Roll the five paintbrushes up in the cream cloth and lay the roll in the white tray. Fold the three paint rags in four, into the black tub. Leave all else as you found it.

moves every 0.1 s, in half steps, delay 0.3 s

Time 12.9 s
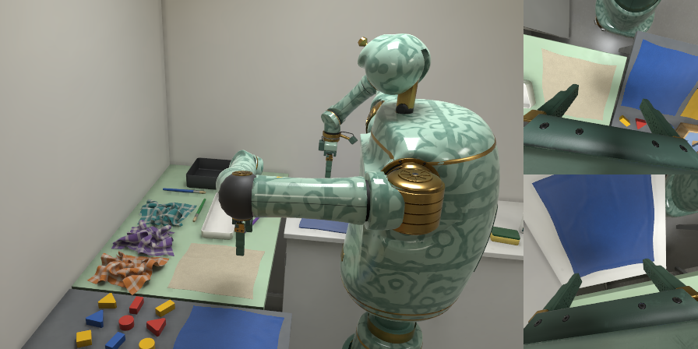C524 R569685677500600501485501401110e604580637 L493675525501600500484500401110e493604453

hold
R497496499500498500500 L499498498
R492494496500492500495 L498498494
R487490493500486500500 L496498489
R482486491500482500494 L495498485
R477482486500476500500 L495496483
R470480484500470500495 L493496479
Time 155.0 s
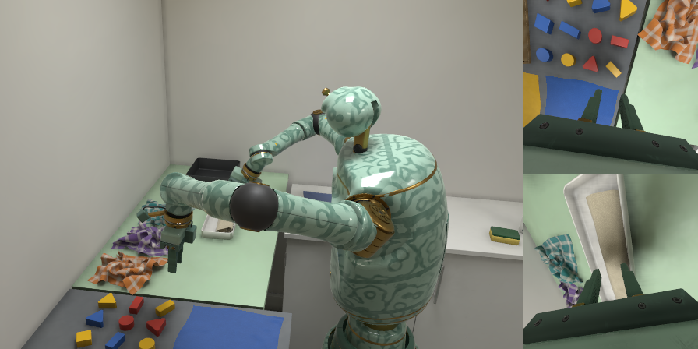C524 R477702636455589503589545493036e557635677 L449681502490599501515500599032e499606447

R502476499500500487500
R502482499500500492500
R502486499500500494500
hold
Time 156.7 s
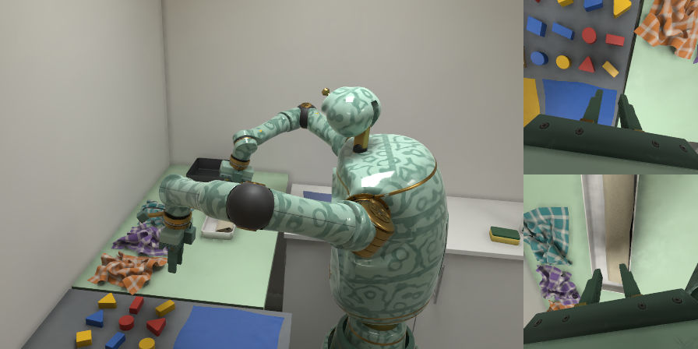C524 R474693624475597501596524517032e541627669 L448683505492600501522501598029e497607450

R480494435508464493500 L500512513499510498500
R481496435508464493497 L498512513499510498500
R480500435506462494500 L495514516499510498500
R477506434504464492500 L493518519499510498500
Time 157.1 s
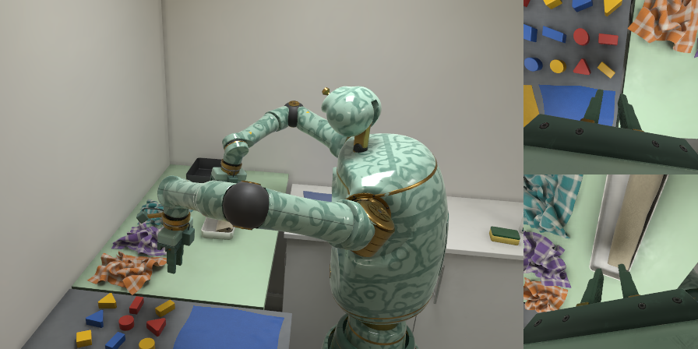C524 R469692610481598501589517542028e529624660 L448686508494600501528501596026e495609452

R475510433502464493500 L490520522499510498500
R476516430502464493500 L486522523499510498500
R476520430502462493500 L486524523499510498500
R474520431500462494500 L486524523499510498500
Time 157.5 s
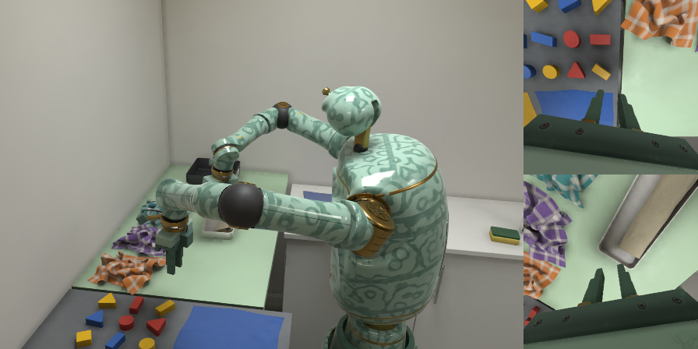C524 R464693595487599501573509568025e516623645 L446690512496600501536501593026e492612458

R474520431500464494500 L485524526499510498500
R474520431500464494500 L485524526499512498500
R474520431502464493500 L485524526500512500500
R475518433503464495500 L484524524500510500500
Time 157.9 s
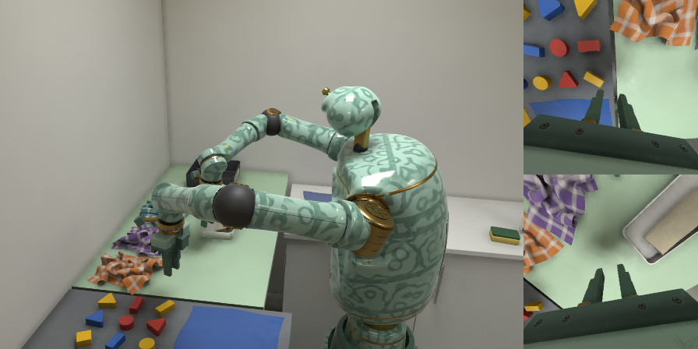C524 R459696582492600500555505583025e510625635 L444695516497600501542501591026e489615463

R479518440501468496500 L488522523499508498500
R482514451499474496500 L489516518499508498500
R487510464499480498500 L492512515500506500500
R490506474499486498500 L495508510500504500500
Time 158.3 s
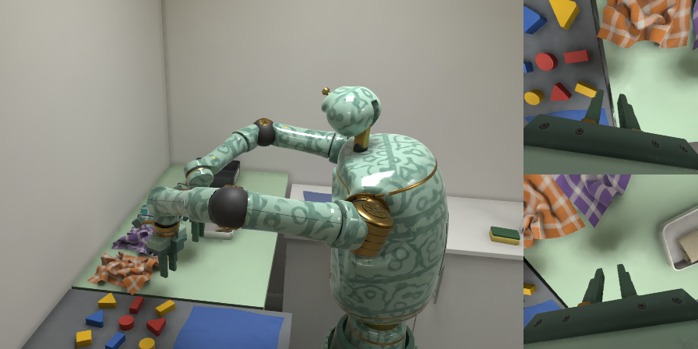C524 R454701567497600500531501595025e503629618 L440700521499600500549500587026e487620470

R496502487
R499500496500498500500
hold
L500498500
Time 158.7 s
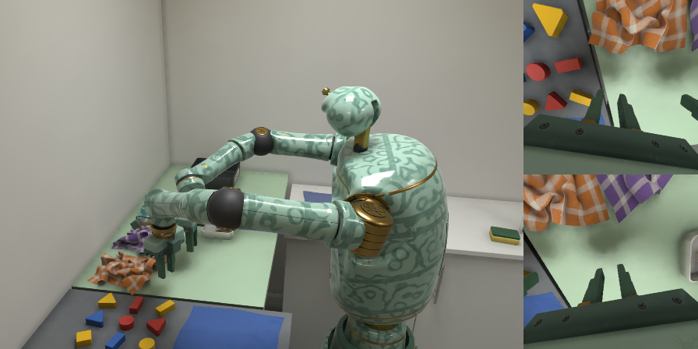C524 R450703559500600499516501599025e502632607 L438703525500600500553500585026e485623474

hold
hold
B502500500
B505500500
R500500500 B508500500
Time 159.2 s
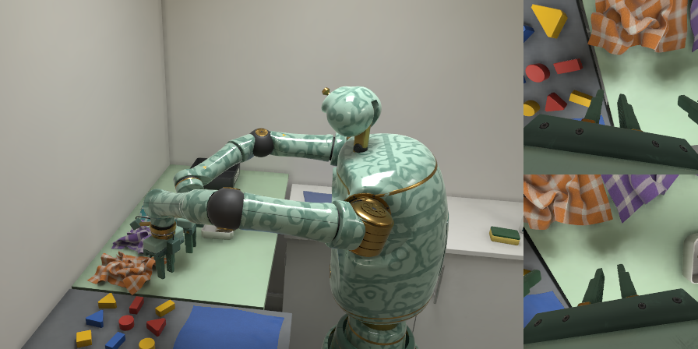C524 R450703558501600499515500599025e502632606 L438703525500600500553500585026e485623475

B511500500
B513500500
B516500500
B517500500
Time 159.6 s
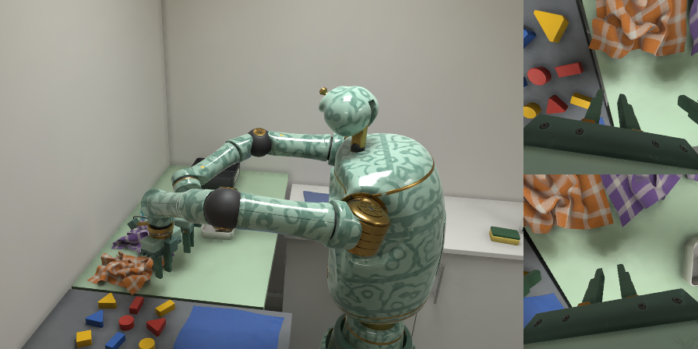C524 R448703559500600499515501599025e500632607 L436703525500600500553500585026e483623475

B518500500
B519500500
B518500500
B517500500
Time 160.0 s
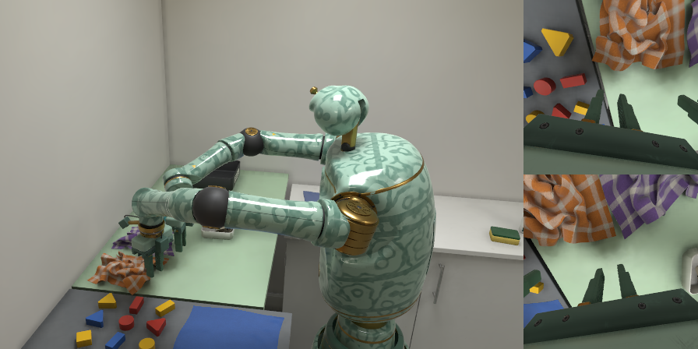C524 R441704560501600499515501599025e494632607 L429704526500600500553500585026e477623476

B515500500
B512500500
B510500500
B507500500
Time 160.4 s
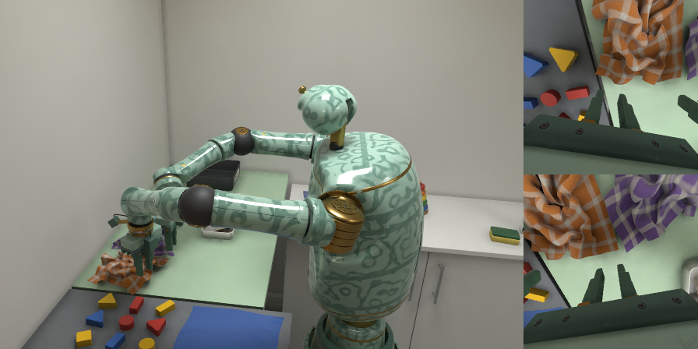C524 R434703561501600499515501599025e486632609 L422703527500600500553500585026e470623477

hold
hold
hold
hold
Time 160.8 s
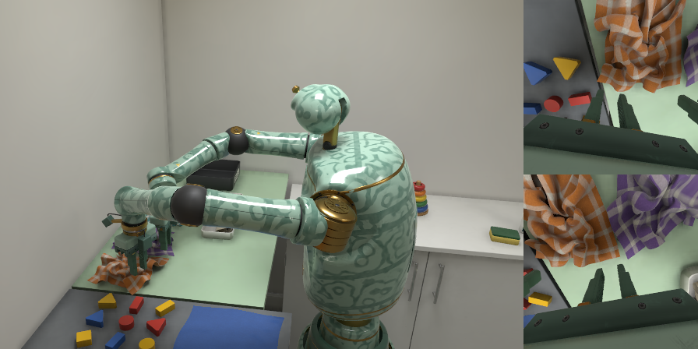C524 R430704561501600499515501599025e482632609 L418704528500600500553500585026e466623478

hold
R500504500 L500504500
R502508499 L502508499
R502514499 L500514500
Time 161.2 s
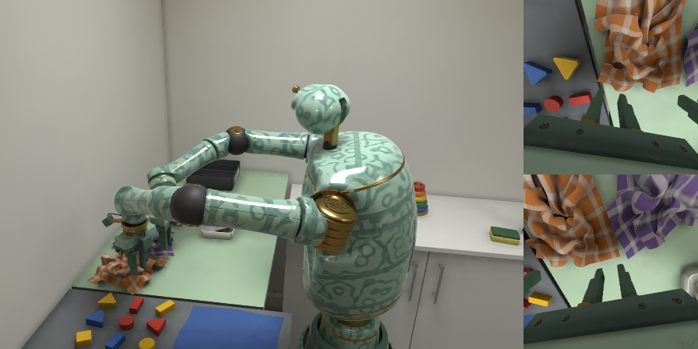C524 R430703561501600499515501599025e482632609 L418703528500600500553500585026e465623478

R500518500 L500520500
R500524500 L500526500
R500530500 L500532500
R500534500 L498534501
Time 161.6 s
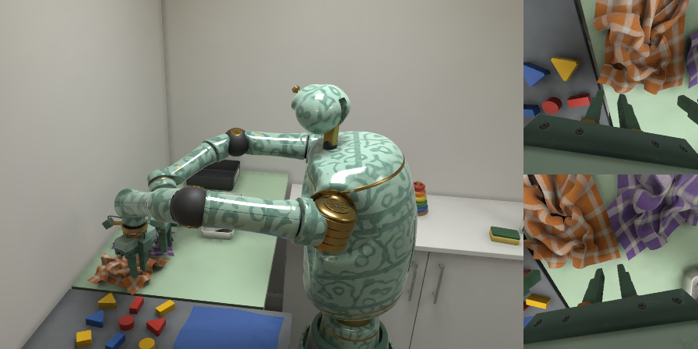C524 R430706561501600499515501599025e482634609 L418706528500600500553500585026e465624478

R498532501 L499532503498500501500
R501528502 L498528501
R500522500501500502500 L500524500
R502516499 L500518500
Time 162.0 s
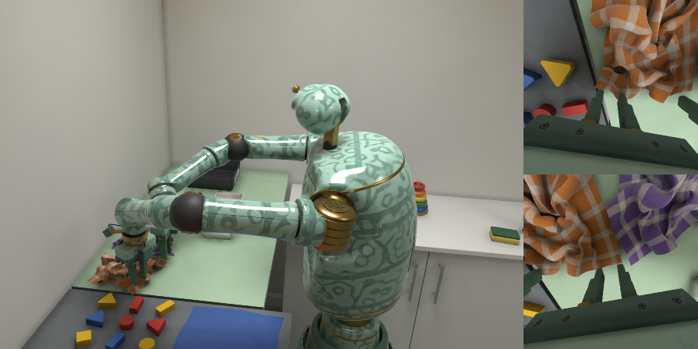C524 R430712561501600499515500599025e482637608 L418713528500600500553500584026e465628479

R502512499 L500512500
hold
hold
hold
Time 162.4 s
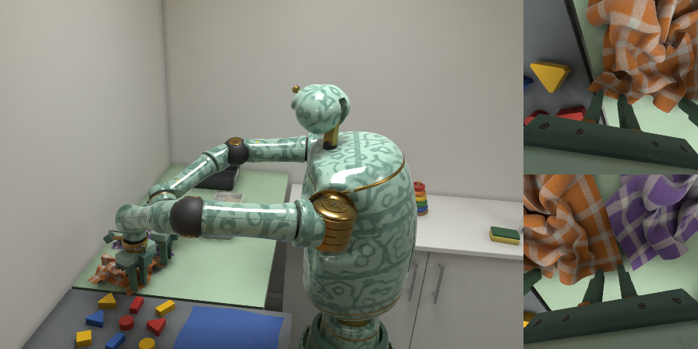C524 R430717561500600500515500599025e482641607 L418718528500600499553500585026e464632481

R500500500 L503500501
R500502500
R502504499 L500502500
R502504499 L500502500500500500497
R502506499 L502502499
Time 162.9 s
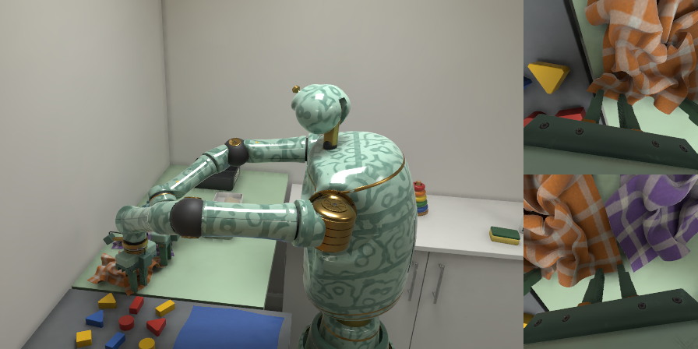C524 R430718562500600500515500599025e482642607 L418718528500600499553501585026e464633481

L502502499
hold
L500502500
L500504500
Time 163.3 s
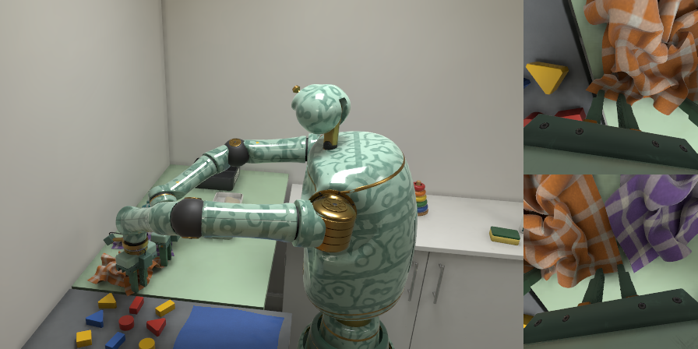C524 R430718562500600500515500599025e482642607 L418719528500600499553501585023e464633481

L500504500500500500503
hold
hold
L500504500500500500497
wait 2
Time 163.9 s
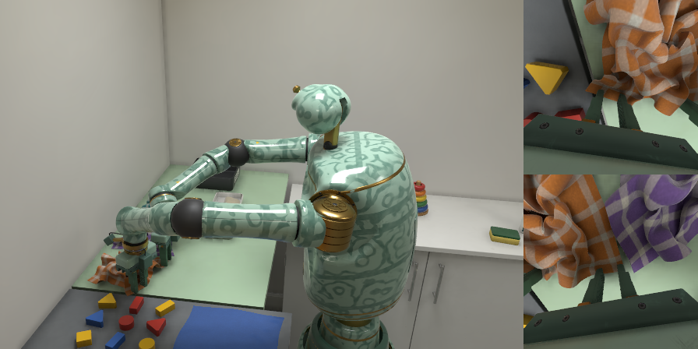C524 R430718561500600500515500599025e482642607 L418719528500600499553500585026e464633481

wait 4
L499504498500500500503
R502504499500500500493 L502504499500500500496
L503506501
R500506500499500498495 L503504503498500501490
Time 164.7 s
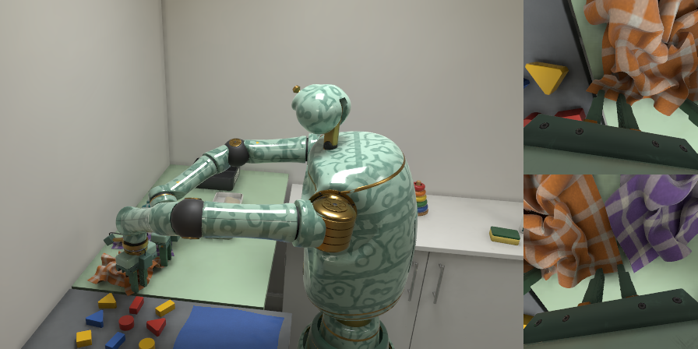C524 R430718561500600500515500599025e482642607 L418719528500600500553500585023e464633481

L503504503
R502506499500500500493 L503506503500502500494
R502506499500500500493 L503506503500502500494
R503506501500500500495 L503504503500500500500
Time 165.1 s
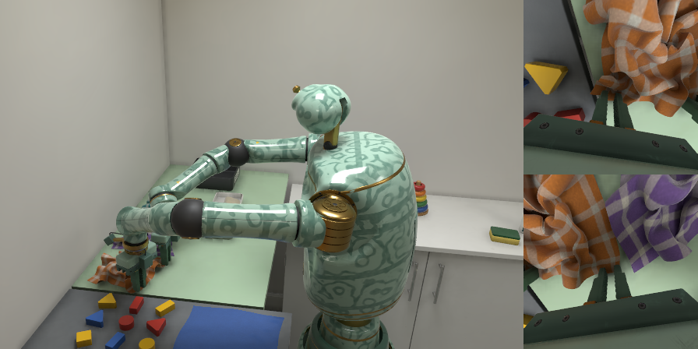C524 R430718561500600500515500599014e482642607 L418719529500600499553501585012e464633481

hold
hold
R500504500501500497500
hold
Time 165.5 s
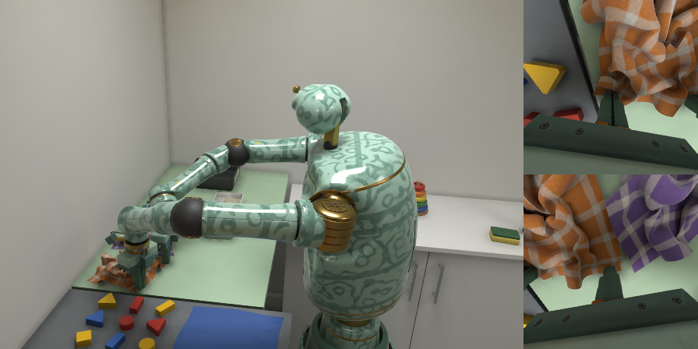C524 R430718561499600500515500599000e482642607 L418719529499600499554501584002e464633481

R502506499
R503506501
L500506500
hold
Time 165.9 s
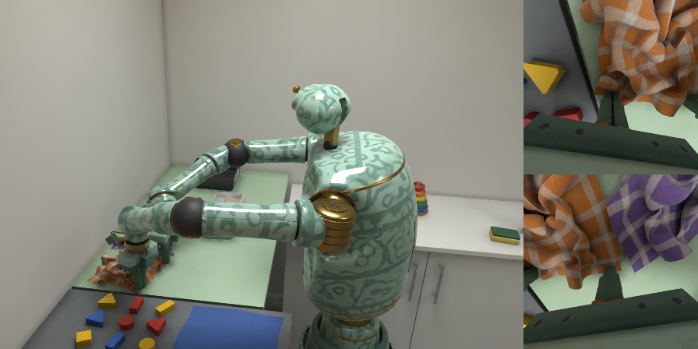C524 R430718561500600500515500599000e482642606 L418719529499600499553501584002e464633481

L500504500
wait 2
R501504502 L500502500
R500500500500500500510 L500498500
R500496500500500500508 L499494498
R502494499499500498504 L501490496
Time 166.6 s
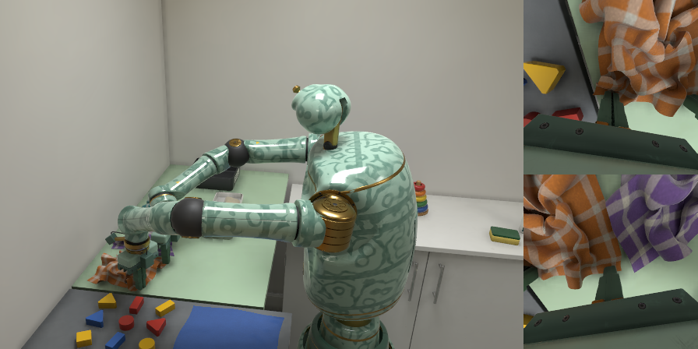C524 R430718561500600500515500599000e482642606 L418719529500600499554501584002e464633481

R501492497 L500488494
R501492496500500500512 L503488495
R498494494 L503488495500500500495
R498496492500500500509 L504488492
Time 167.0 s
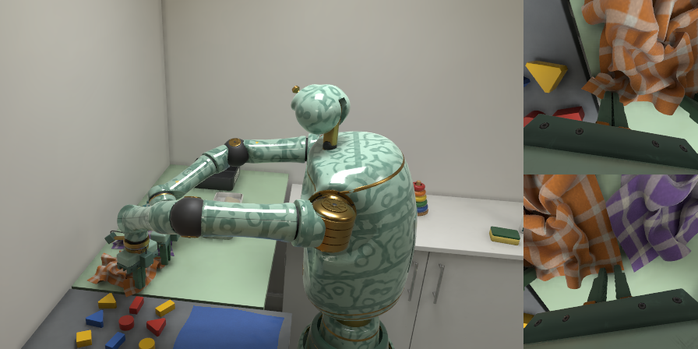C524 R430718561501600500515500599014e482641607 L418718529500600499553501584001e464632481

R500498492 L503488491
R502500493 L503490491
R501504496 L504492492
R499508498 L502492493
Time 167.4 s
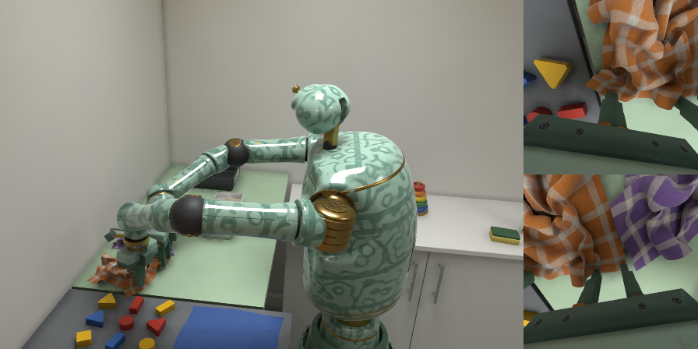C524 R429717560501600500515500599035e482641605 L419715527499600499554501584000e464630479

R500510500 L503494495
R502508499 L503496497
L501496497
hold
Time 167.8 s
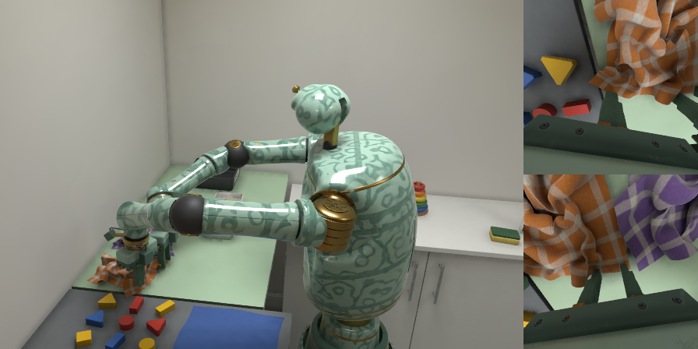C524 R429718559501600500515500599035e482642604 L419714526499600499553501584000e465629477

hold
hold
hold
R503504501
R503506501
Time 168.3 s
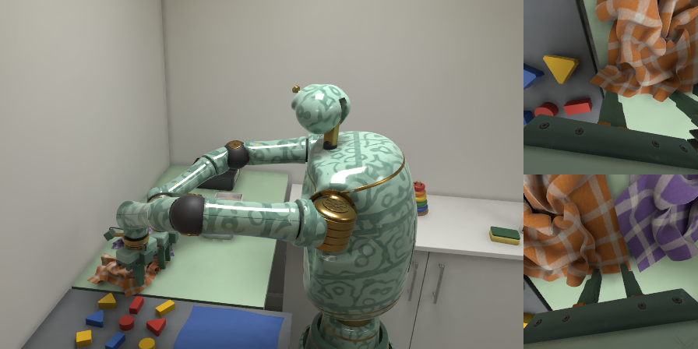C524 R429718559500600500515500599035e482642604 L419713525499600499553501584000e465628477

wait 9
R502506499500500500494
hold
hold
hold
R503506501499500498495
hold
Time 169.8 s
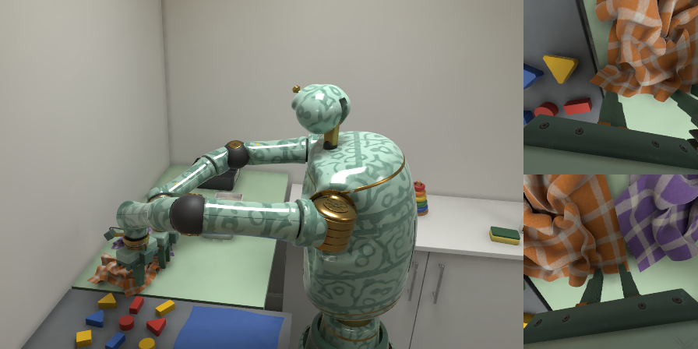C524 R429718559500600500515500599029e482642604 L419713525500600499554501584000e465628477

hold
hold
R503506501500500500495
hold
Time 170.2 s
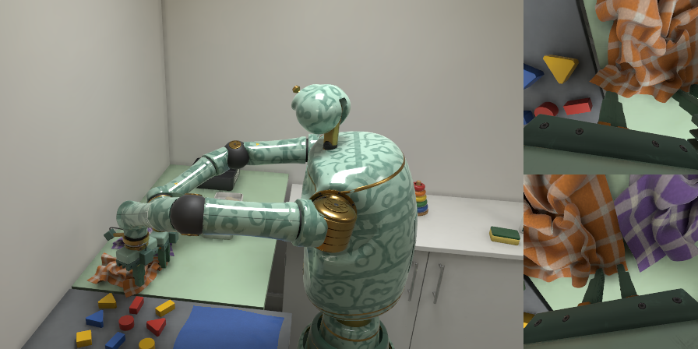C524 R429718559500600500515500599025e482642604 L419713525500600499553501584000e465628477

hold
hold
R502506499502500499494
hold
hold
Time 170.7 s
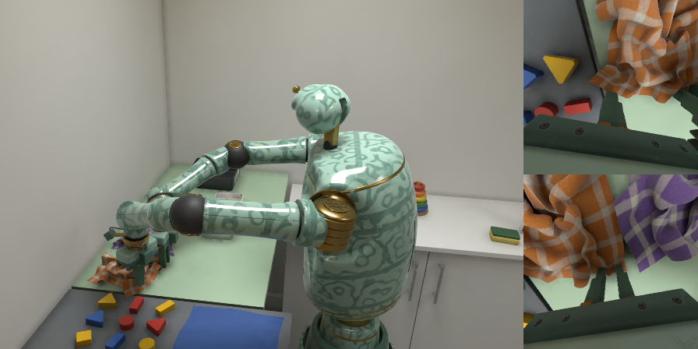C524 R429718559500600500515500599020e482642604 L419713525500600499553501584000e465628477

hold
R503506501499500498496
hold
hold
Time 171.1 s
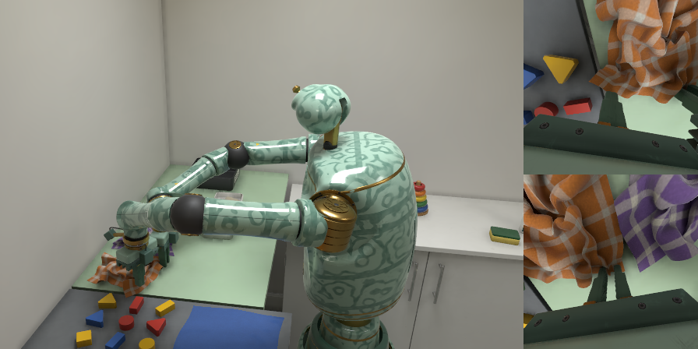C524 R429718559500600500515500599014e482642603 L419713525499600499553501584000e465628477

R503508501500500500500
R503506501500500500497
hold
hold
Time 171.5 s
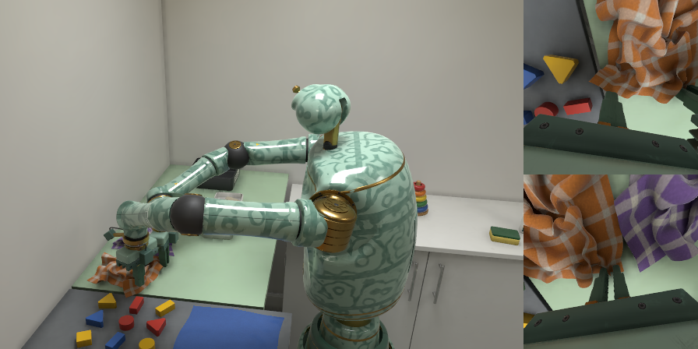C524 R429718559500600500515500599011e482642603 L419713525500600499553501584000e465628477

hold
hold
hold
R503508501
hold
R503506501
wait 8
R503508501
hold
R503506501
hold
hold
hold
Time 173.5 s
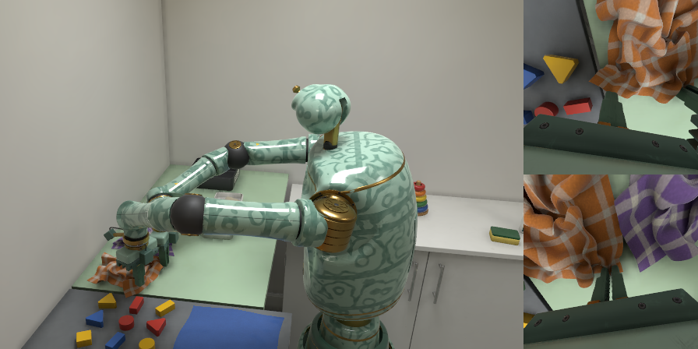C524 R429718559500600500515500599006e482642604 L419713525499600499553501584000e465628477

hold
hold
hold
hold
hold
R503508501
hold
R503506501
hold
hold
hold
hold
hold
hold
hold
hold
R503508501
hold
R503506501
hold
hold
hold
hold
hold
hold
hold
hold
R503508501
hold
R503506501
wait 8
R503508501
hold
hold
R501502502500500500497
R501506502
hold
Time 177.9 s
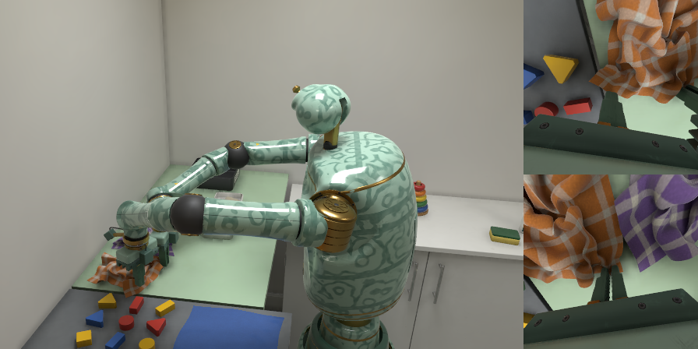C524 R429718559500600500515500599006e482642604 L419713525499600499553501584000e465628477

hold
R503504501499500498497
hold
hold
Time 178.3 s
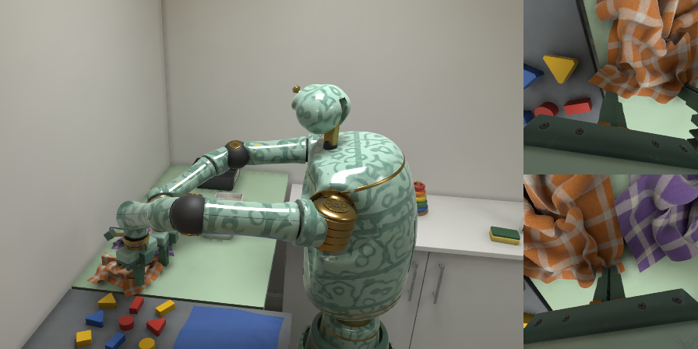C524 R429718559500600500515500599002e482642604 L419713525499600499553501584000e465628477

hold
R503502503 L500498500500506500500
R504498505502500499500 L498496501500512500510
R504494507 L498492501500518500507
R505490509 L496488501500524500500
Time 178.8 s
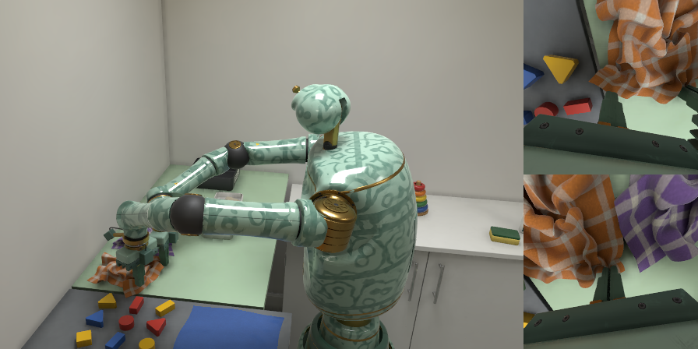C524 R429718559500600499515501599002e482642604 L419713525500600499553501584000e465628477

R506484511 L494486502500530500504
R506480511 L494486502500534500511
R504480513 L494486502501538497500
R506482511 L494486502501540497503
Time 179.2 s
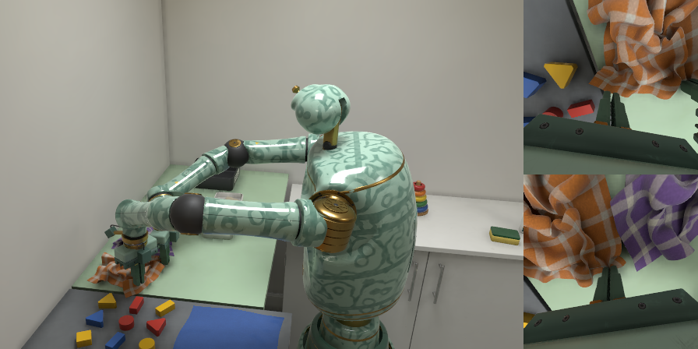C524 R430717560500600500515500599002e482641605 L418712525500600499564501577004e465628477

R505488509 L494492502500538500500
R504492507 L496496501500538500503
R506494506 L498500501500538500500
R506496505 L498500501500538500504
